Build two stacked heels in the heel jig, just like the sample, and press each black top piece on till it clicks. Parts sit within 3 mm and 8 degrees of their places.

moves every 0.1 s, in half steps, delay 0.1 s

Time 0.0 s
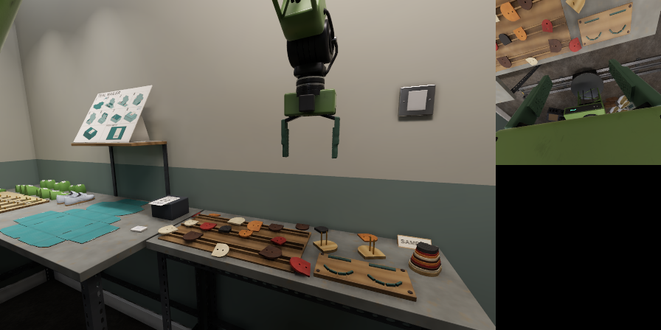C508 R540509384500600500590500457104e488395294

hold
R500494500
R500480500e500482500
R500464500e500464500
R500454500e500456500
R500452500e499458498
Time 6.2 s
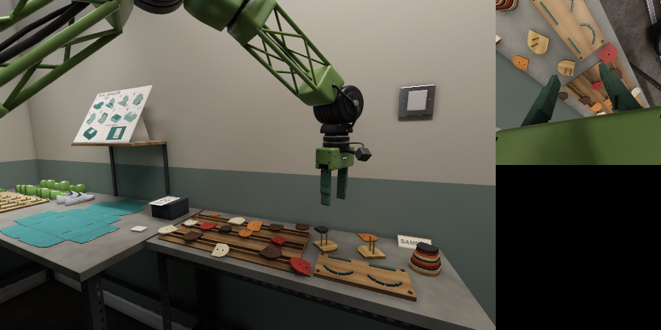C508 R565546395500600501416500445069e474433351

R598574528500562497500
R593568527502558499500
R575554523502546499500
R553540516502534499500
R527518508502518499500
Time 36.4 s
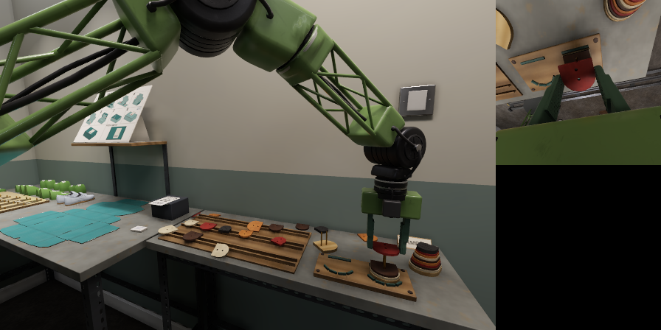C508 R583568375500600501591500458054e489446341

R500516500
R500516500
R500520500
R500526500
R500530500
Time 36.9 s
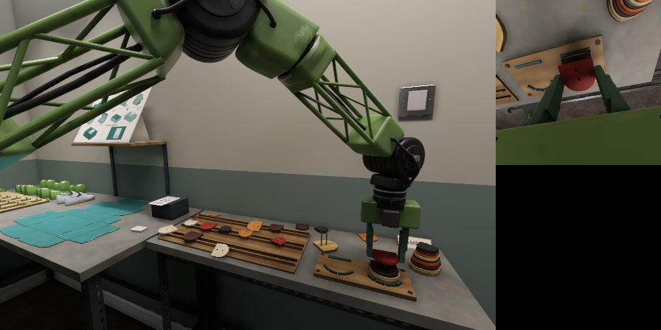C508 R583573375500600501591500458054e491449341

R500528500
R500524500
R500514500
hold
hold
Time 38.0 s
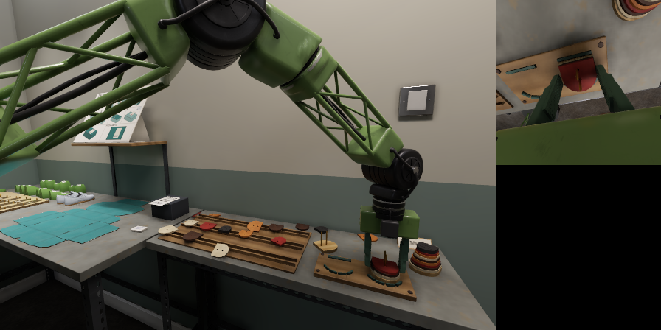C508 R583578375501600501591500458060e492451342

R498446501
R477424519504500499500
R452426543506500498500
R425454567509500496500
R408490585511500495500
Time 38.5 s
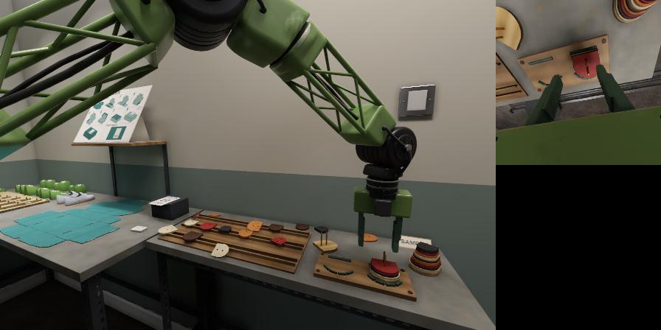C508 R576563381502600505591500458060e481438343

R400510590511500495500
R398512592511498495500
R398512592512498496500
R398514592512500496500
R398514592511500495500
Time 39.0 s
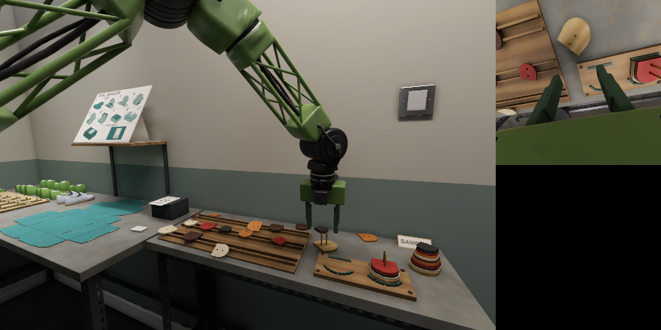C508 R549565406507599515591500459060e466427356

R398512592511500495500
R398512592512500496500
R400514590512500496500
R401514589511498495500
R405512584509498496500
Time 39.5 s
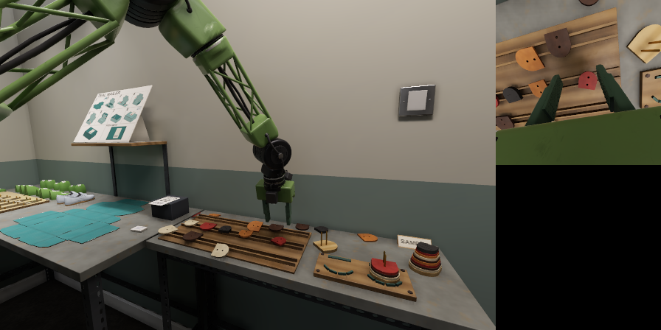C508 R522569430512596525591499458060e451422369

R424510569508500497500
R444506549506500498500
R470504526504500499500
hold
hold
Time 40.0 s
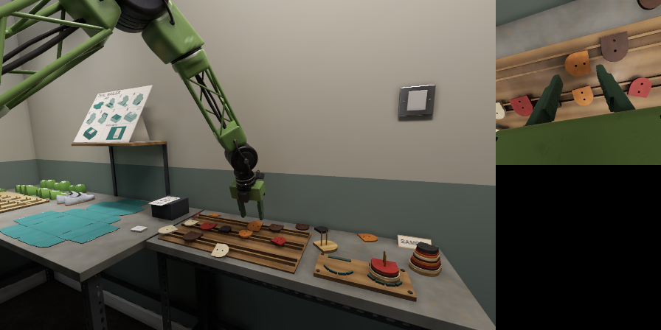C508 R506571444515594530591499459060e444421376

hold
R502508503503498500500
R503518505506498498500
R503522505506498498500
R503520505506498498500
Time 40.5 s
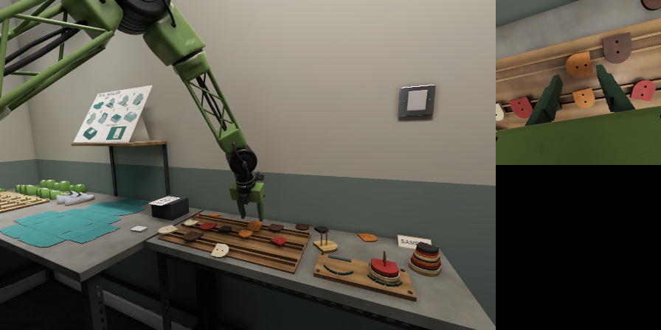C508 R507574445515593533591500459060e446423377

R503518508506498498500
R503518508
R503518508503500498500
R504522509
R503522508
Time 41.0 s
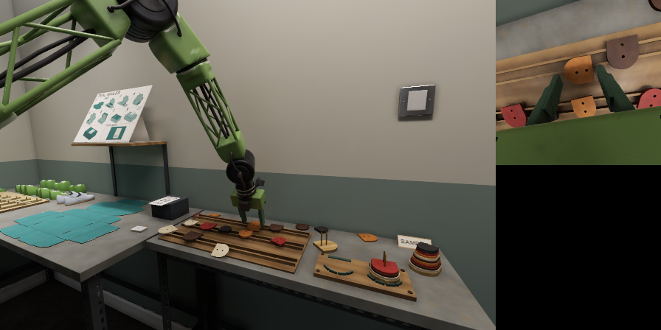C508 R507579447516592537592500460060e449426379

R502516506
R502506503
R501502502
hold
hold
R500502500500500500483
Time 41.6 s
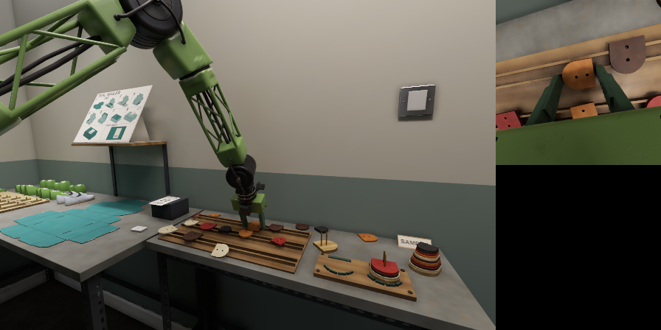C508 R508581448516591537592500460060e449428380

hold
hold
hold
hold
hold
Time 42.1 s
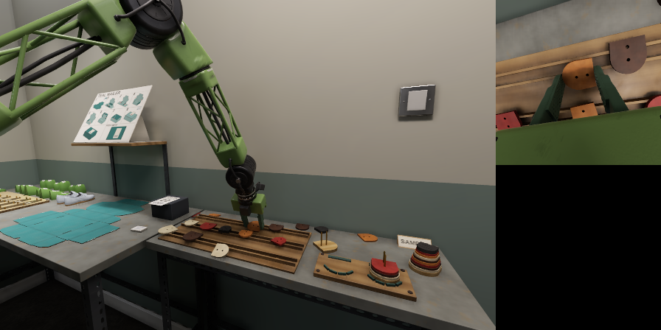C508 R508582448516591537592500460051e450428381

R502492496498498501500
R504476488497492500500
R520466469492482496500
R545464446487470492500
R570472429483460490500
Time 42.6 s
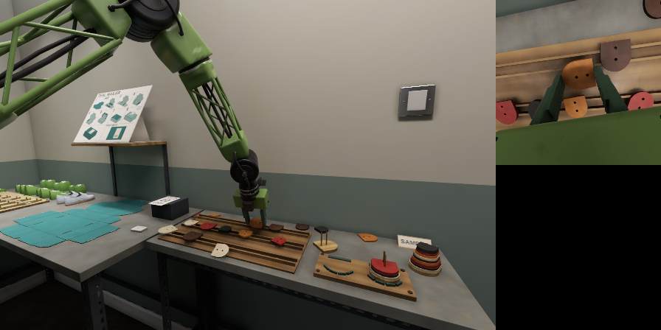C508 R513575441514593534596495473051e450424375

R585478416481454491500
R594482411480450489500
R597486409481448491500
R596486410480448492500
R597484409481448494500
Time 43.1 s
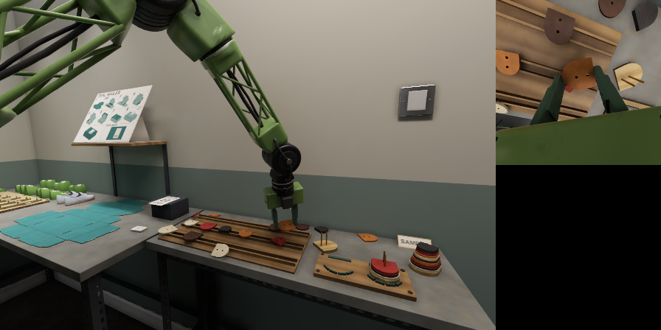C508 R538570417509597523597486522051e463427361

R596482410481448494500
R597484409482448495500
R596486410483448497500
R596484410484448499500
R594482411486448500500
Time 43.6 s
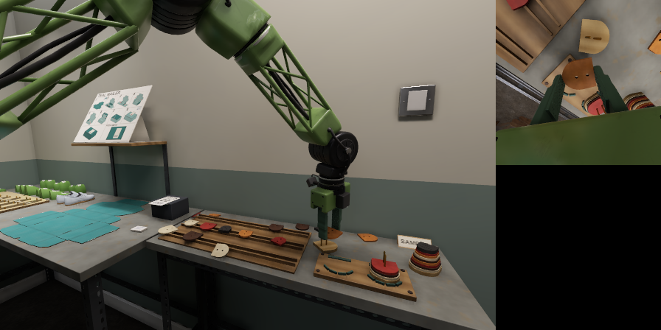C508 R564565393504599510574491567051e477434348

R592486415486448500500
R582486425488454501500
R562488442491466501500
R540492462493478500500
R517498486
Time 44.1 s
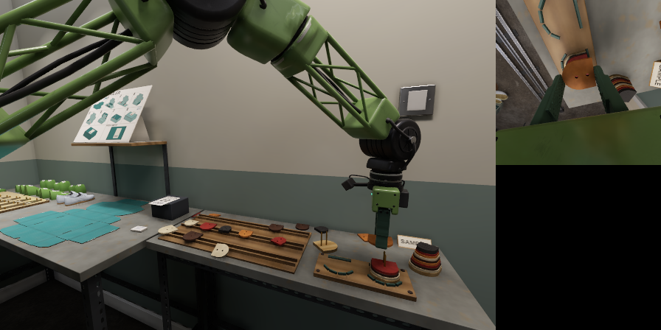C508 R583562375500600501544499590051e487443340

R503500498
R500500500500500500500
hold
hold
R500512500501500504500
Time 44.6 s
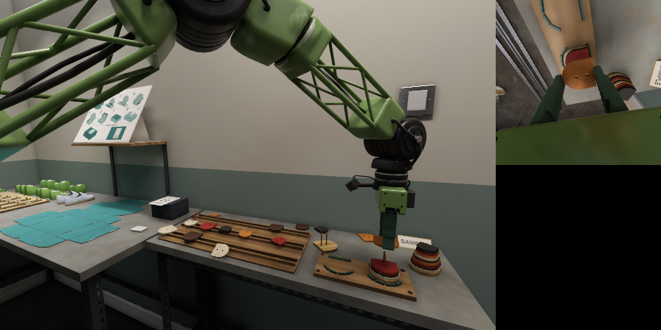C508 R583562374500600500543500590051e488444340

R500526500503498508500
R503532500503498508500
R500524500503500505500
R500518500
R499516498
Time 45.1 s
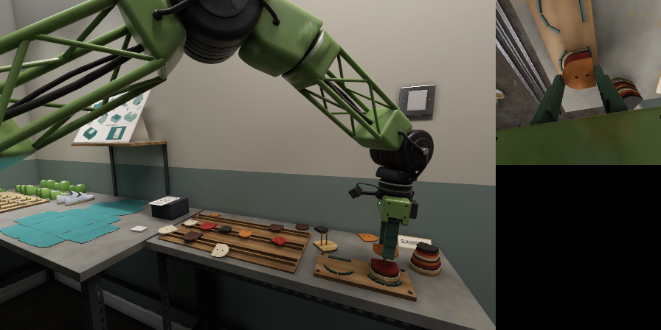C508 R584569374495600503542500591051e491449340

R500516500
R500518500
R500522500
R500526500
R500526500
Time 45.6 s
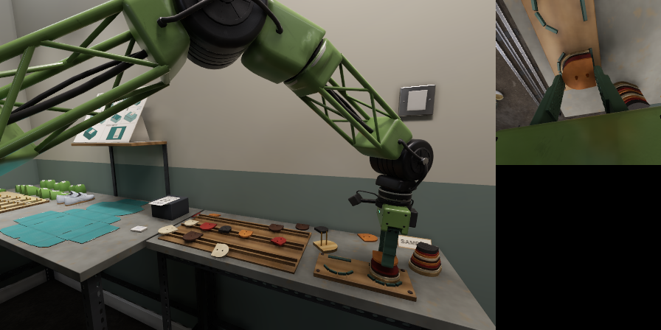C508 R584574374495600503542500591051e493452340

R500520500
hold
R500502500
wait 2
R500502500498500501510
R500502500498500501506
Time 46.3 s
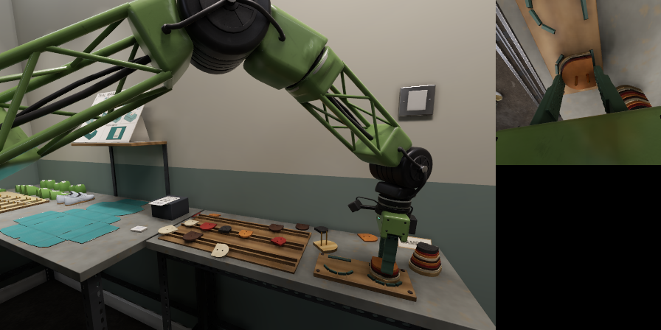C508 R583576374495600502542500591052e494453341

R501502502500500500500
R500500500
R500484500
R500460500
R492446520502514499500
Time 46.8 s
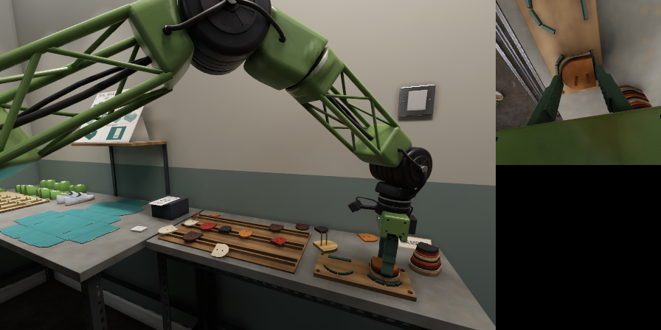C508 R584575374495600502542500591057e492451340

R478448555505536497500
R463466587509554496500
R456486607512562496500
R453504614513564498500
R451508618514564500500
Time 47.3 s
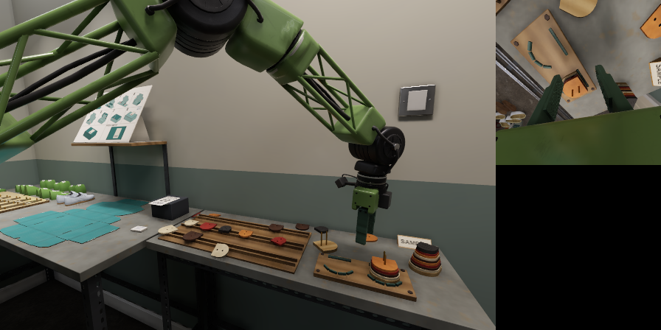C508 R575566394500599510576493565057e483443350

R451504618516564501500
R451508618515564504500
R453510617516564506500
R451508615519564506500
R452510612520562508500
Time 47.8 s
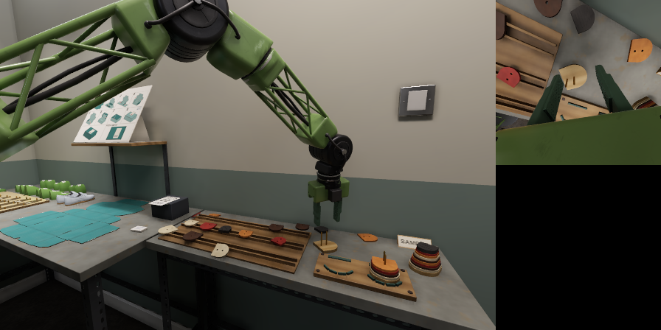C508 R562568426508597522599490509057e474441365

R454514608519558509500
R463522587517550507500
R475530559515538507500
R489524530509524506500
R496512512
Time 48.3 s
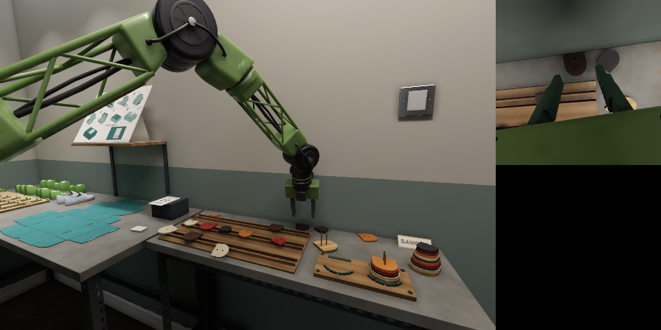C508 R552573449513594532593500463057e469444376

hold
hold
hold
R502514503
R504528509
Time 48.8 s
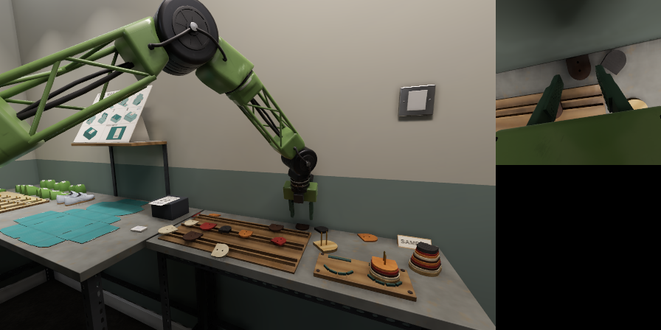C508 R552574450513594532592500461057e470445376

R505536511
R504532509
R504526509
R501522509
R502518506
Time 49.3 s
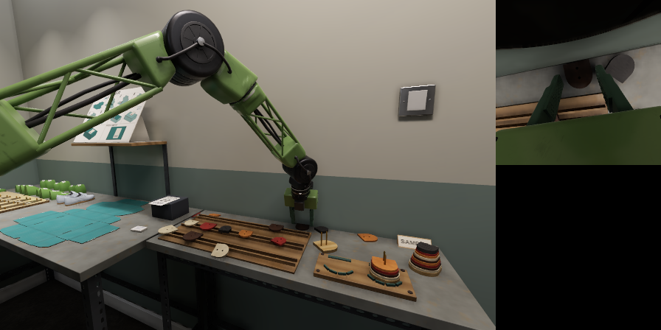C508 R554582453513594532592500461057e472451379

R501514504
hold
hold
hold
R500502500500500500483
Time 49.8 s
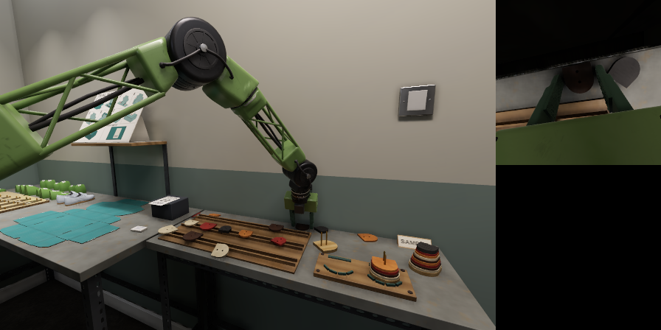C508 R554584453514594532592500461057e473452380

hold
hold
hold
hold
hold
R500486500
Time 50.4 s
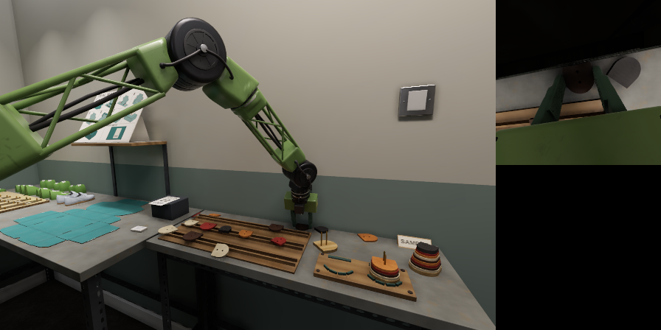C508 R554585453513594532592500461049e473453380

R500460500
R508440480
R522436445500502500500
R535446414
R541462395
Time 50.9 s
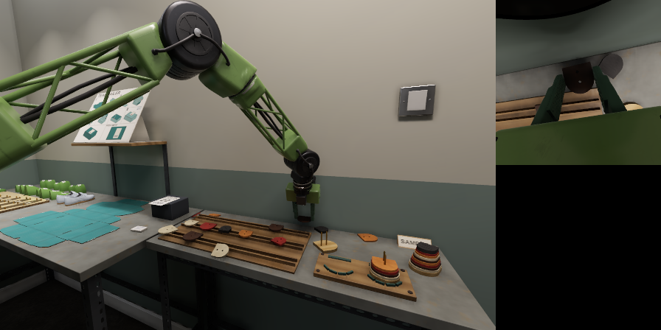C508 R557572445514594532592500460049e472443371

R545478387498502501500
R547484383
R547486386500502500500
R547484386500502500500
R546484384
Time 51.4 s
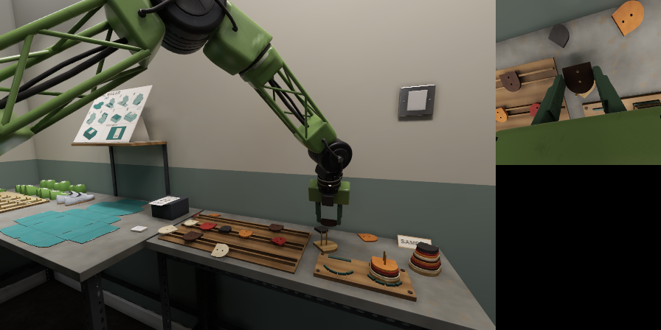C508 R569566415514594532591500459049e478437352

R546486384498502501500
R545486387
R543486391
R539486406499502498500
R529490430
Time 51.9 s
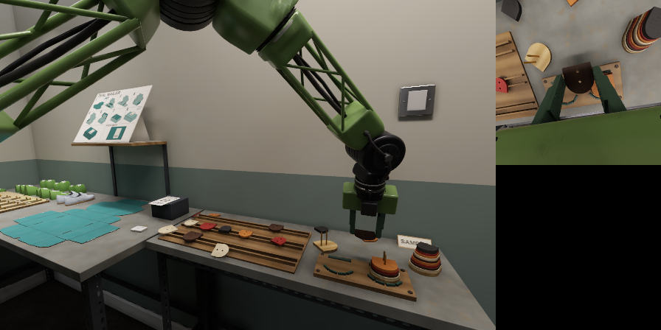C508 R581562384514594531591500458049e483436334

R517494458
hold
R500500497
hold
hold
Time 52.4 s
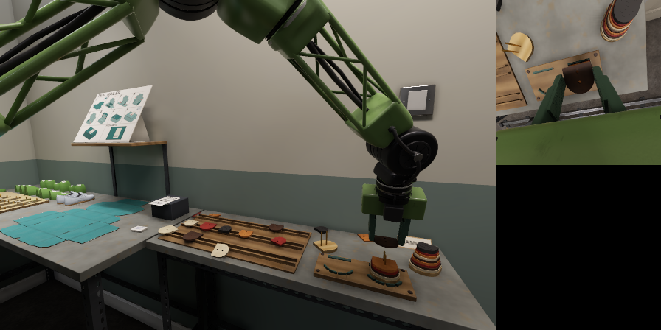C508 R584561377515594531590500457049e484435331

R501514502
R500526500
R500530500
R500524500
R500520500
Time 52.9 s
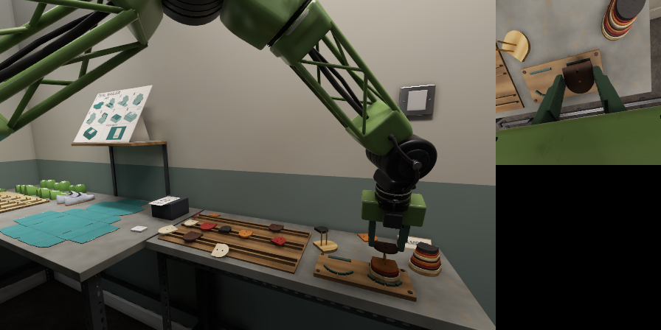C508 R585566377515594531590500457049e486438331

R500516500501502502500
R500512500
R500516500500500500500
R500520500
R500520500
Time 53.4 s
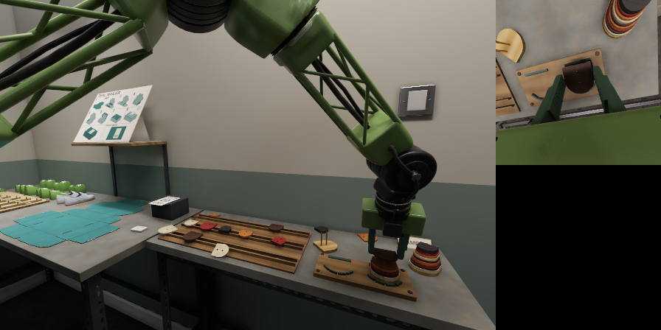C508 R585571377515594531590500457049e488441332

R500520500
R499516498
R500510500
hold
hold
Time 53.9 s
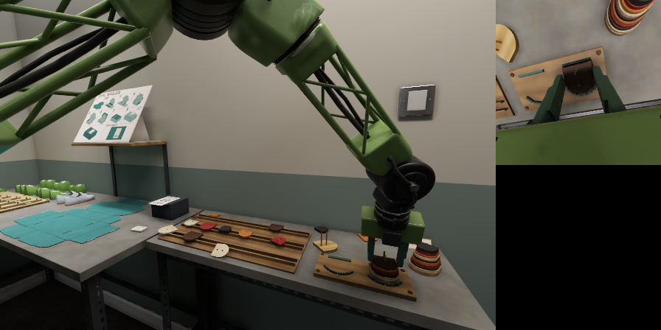C508 R585574377515594531590500457049e489442332

hold
R500502500500500500510
R500502500500500500506
hold
R500504500
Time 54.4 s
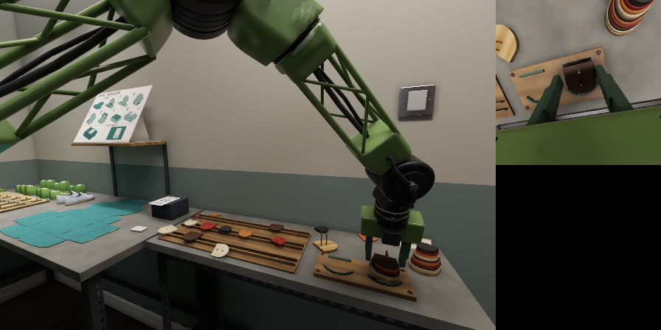C508 R585575377515594531590500457055e489442332

R500496500
R500472500
R494450502498500501500
R467436509496500501500
R437440518494498502500
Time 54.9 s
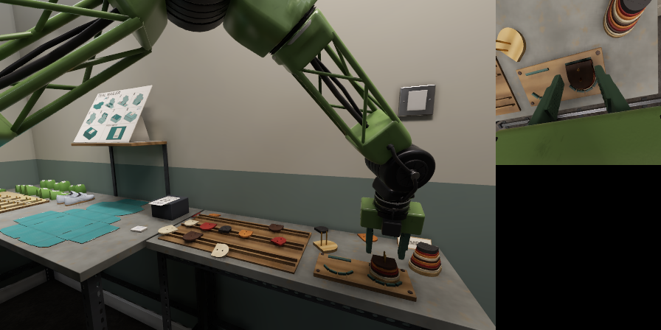C508 R582566377514594530590500457055e484436332

R408466526492498503500
R389496530491498504500
R381512533489498505500
R378512532488498504500
R379516534489498505500
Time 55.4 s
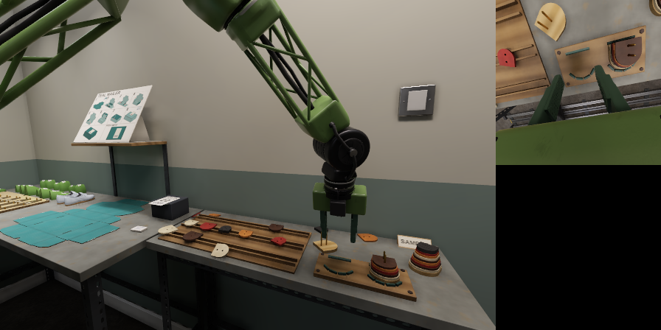C508 R553563385512597521591498458055e468422340

R379514534491498504500
R381516533491498504500
R381514533489498505500
R381516533489498505500
R381514533491498504500
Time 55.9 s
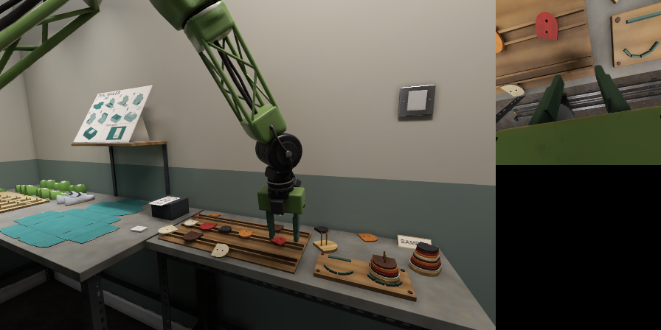C508 R520568394508599513592498460055e454413351

R378512532491498504500
R381514533489498505500
R385514532489498505500
R393512529491498504500
R416510523492498503500
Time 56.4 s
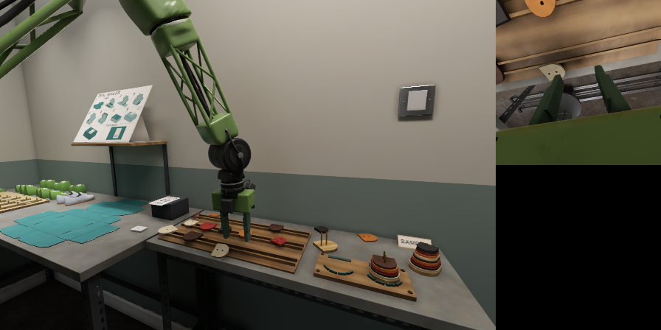C508 R489571403505600504592497462055e439409363

R441506517
R470504509
R490502502500500503500
hold
hold
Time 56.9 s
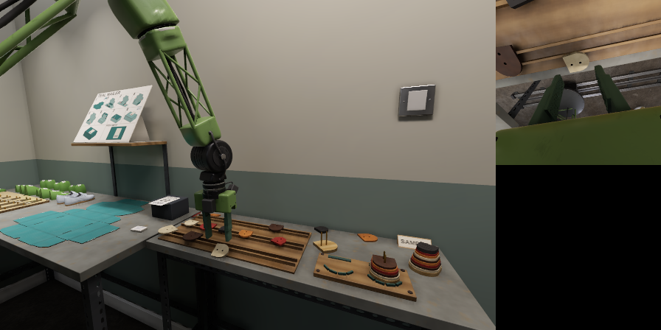C508 R480572405504600502593497462055e436408366

R500514500502500499500
R502528499503500498500
R503536500503502498500
R501532502503502498500
R501528502
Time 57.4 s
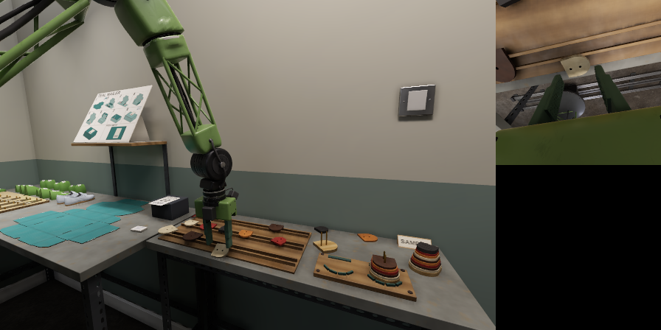C508 R481579405505600504592497461055e439412369

R503524500
R503520500
R501514502
hold
hold
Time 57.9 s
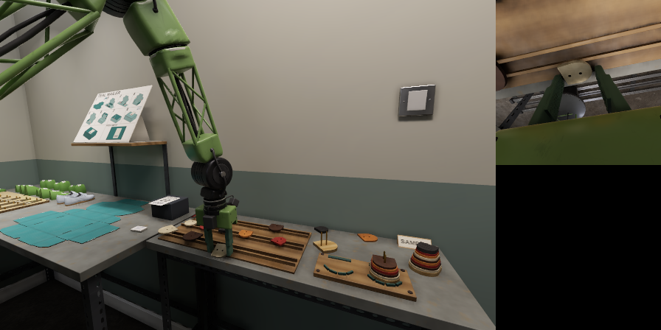C508 R481583405505600504592497461055e442415371

R500500500
hold
R500500500500500500483
R500500500
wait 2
R502496499
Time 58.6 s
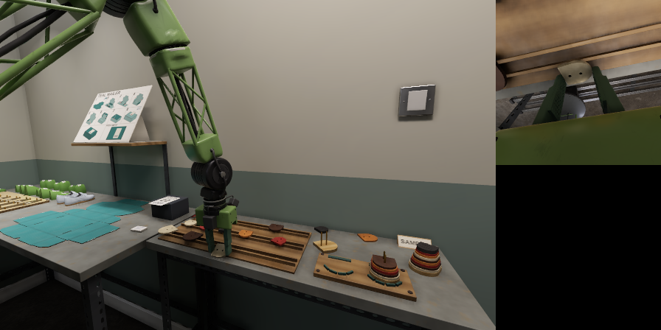C508 R481583405505600504592497461046e442415371

R510478490502508503500
R528460480502520506500
R564460472502536510500
R597470468503548515500
R618478466503554515500
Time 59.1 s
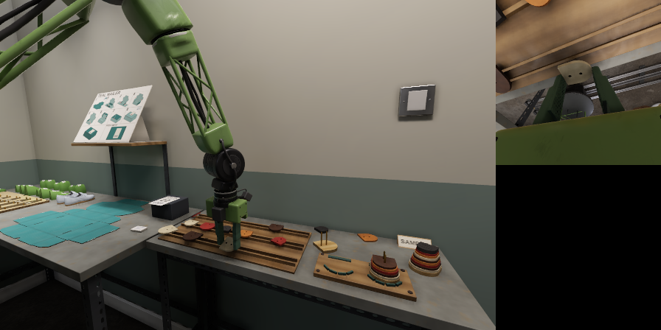C508 R494575400499600506580504440046e447413361

R621480466503554515500
R622484468502554516500
R623482467500554517500
R623482467497554517500
R623482467497554517500
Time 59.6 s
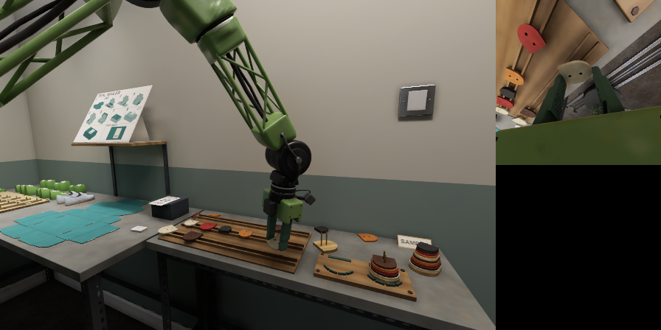C508 R527570391487599509538514409046e465423349

R622482468494554516500
R622482468494554516500
R622484468493554517500
R622484465491554519500
R620484469491552519500
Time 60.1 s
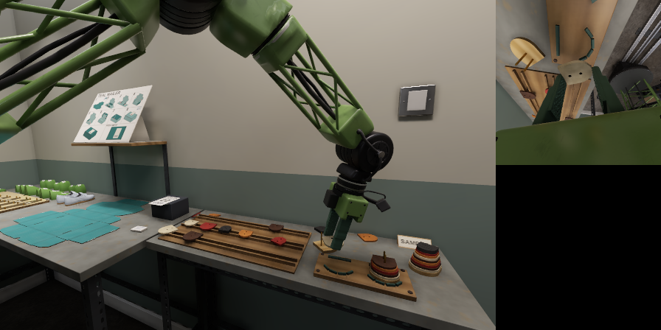C508 R561565382476596512486509401046e485440340

R611484470491548519500
R589488477492538513500
R563494485494526509500
R531494493496514505500
R510500498
